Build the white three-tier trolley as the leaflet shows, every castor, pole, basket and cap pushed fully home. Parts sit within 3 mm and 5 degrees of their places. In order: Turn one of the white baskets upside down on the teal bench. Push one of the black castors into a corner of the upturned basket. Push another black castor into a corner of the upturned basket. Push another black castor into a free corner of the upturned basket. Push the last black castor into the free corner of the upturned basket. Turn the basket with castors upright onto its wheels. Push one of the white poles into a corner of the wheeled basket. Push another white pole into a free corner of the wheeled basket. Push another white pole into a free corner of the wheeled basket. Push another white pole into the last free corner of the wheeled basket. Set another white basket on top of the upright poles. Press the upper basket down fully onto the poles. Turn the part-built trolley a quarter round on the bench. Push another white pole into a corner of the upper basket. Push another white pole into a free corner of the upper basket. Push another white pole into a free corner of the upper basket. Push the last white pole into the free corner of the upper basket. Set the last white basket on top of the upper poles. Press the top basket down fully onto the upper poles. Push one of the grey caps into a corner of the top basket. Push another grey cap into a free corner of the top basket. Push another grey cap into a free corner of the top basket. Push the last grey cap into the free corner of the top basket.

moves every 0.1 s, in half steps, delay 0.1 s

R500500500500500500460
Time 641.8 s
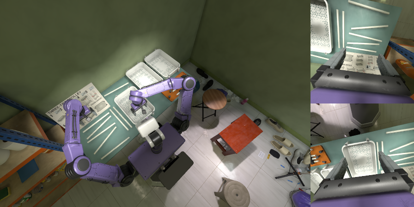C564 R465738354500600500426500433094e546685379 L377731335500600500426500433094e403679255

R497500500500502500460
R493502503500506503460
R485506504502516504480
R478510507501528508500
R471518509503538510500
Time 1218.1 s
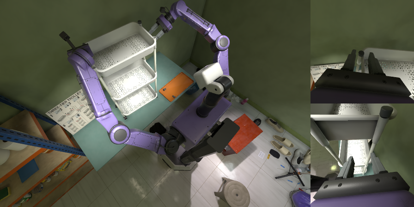C564 R490658449427556461442479578050e598659433 L401623392457541580588500547038e453656292

R532650489532456489500
R534652490532456489500
R534652487531456487500e509540519
R532650489531456487500e507542517
R532650489531454487500
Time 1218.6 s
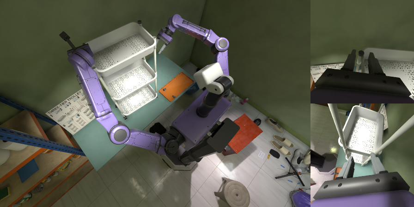C564 R496686447443570456421469553050e602667437 L401623392457541580588500547038e453656291

R533650491531454490500
R533650491531454490500
R533650491531456490500e501536513
R532650493532456489500e496538512
R532650493532456489500e495538511
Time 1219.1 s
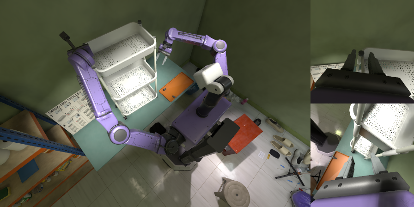C564 R502711445460581457409467525050e602674440 L401623392457541580588500547038e453656291

R531648495532456489500e490536510
R531648495532456489500e489536509
R531648495531456490500
R531650495531456490500
R529648494531456490500
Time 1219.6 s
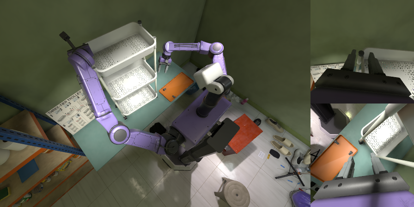C564 R508742444479592467404473488050e601681442 L401623392457541580588500547038e453656291

R528648495533456491500e477538505
R527648497533456491500e477544505
R526648498533456491500e472550505
R526644498531456490500e469548503
R523636499531458490500e458544500
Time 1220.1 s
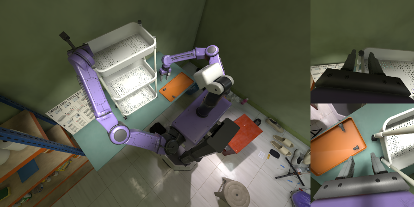C564 R513770443492598482411485457050e596689443 L401623392457541580588500547038e453656291

R518624498527462492500e460544498
R512598501522470493500
R507570500515480496500
R504540501
hold
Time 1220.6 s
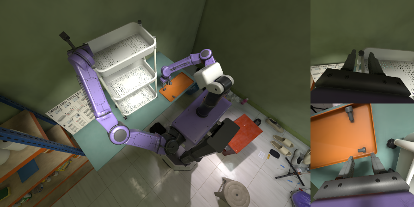C564 R516791443499600497423498436050e589696443 L401623392457541580588500547038e453656291

R502506501503498500500
hold
hold
hold
hold
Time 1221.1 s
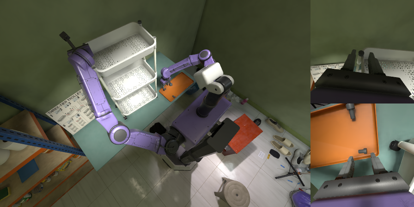C564 R517795443500600500425500434050e589697443 L401623392457541580588500547038e453656291

R500514500
R501530498
R501552498500502500500
R500568497e482540495
R500568500
R500562497
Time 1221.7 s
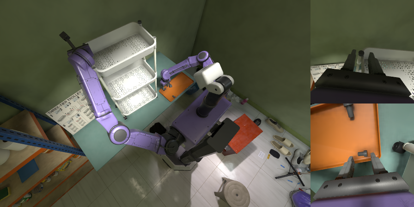C564 R517802443500600500424500434050e586700442 L401623392457541580588500547038e453656291

R500548500
R500536500
R500524500
hold
hold
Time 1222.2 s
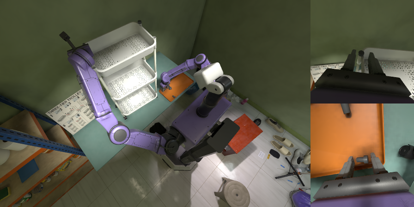C564 R516811443500600500424500435050e584705441 L401623392457541580588500547038e453656291

hold
hold
R500500500500500500460
R500500500500500500460
R500500500500500500465
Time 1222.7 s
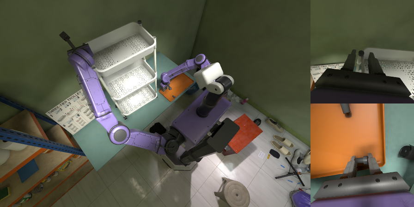C564 R517811443500600500424500435034e583706441 L401623392457541580588500547038e453656291

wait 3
R508498503
R514498508
R525498513
R535498517
R539500520
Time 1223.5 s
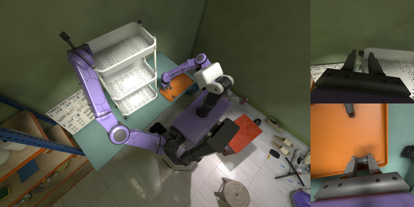C564 R519811444500600500424500434033e585705442 L401623392457541580588500547038e453656291

R543500523e541498507
R538500519
R533502516500500500519
R522502511
hold
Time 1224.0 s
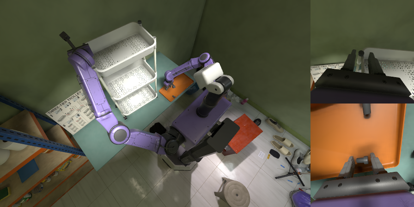C564 R526811448500600500424500434052e591705443 L401623392457541580588500547038e453656291

hold
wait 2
R500498500
R500492500
R500482500
R500460500
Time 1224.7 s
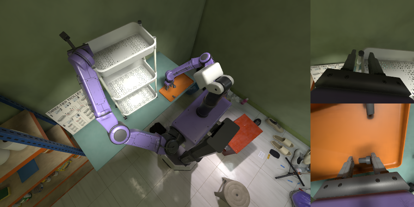C564 R527811448500600500424500434052e593704443 L401623392457541580588500547038e453656291

R500440500
R500432500e527470504
R500438500e525472503
R500458500
R500476500
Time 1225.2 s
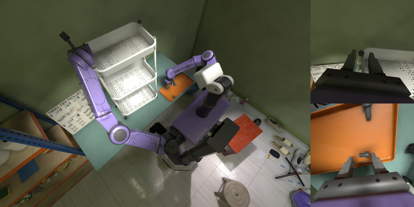C564 R527803448500600500424500435052e596700444 L401623392457541580588500547038e453656291

hold
hold
hold
hold
R497496500498504499490
R494494501495508497500
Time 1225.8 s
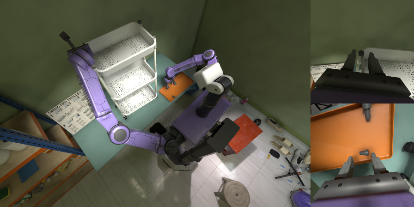C564 R527798448500600500424500435052e597698444 L401623392457541580588500547038e453656291

R490488503493518493500
R485486504489528488500
R479484505488536482500
R475484507487542481500
R473484508488544479500
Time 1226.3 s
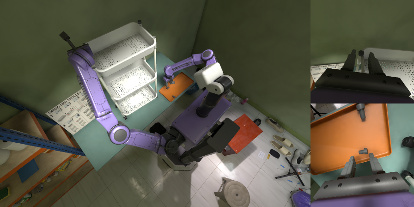C564 R525797449505600495417501444042e593697444 L401623392457541580588500547038e453656291

R473486508488546479500
R471488506489546480500e443512487
R471490506494548481500
R471490506497548483500
R470490508500548486500
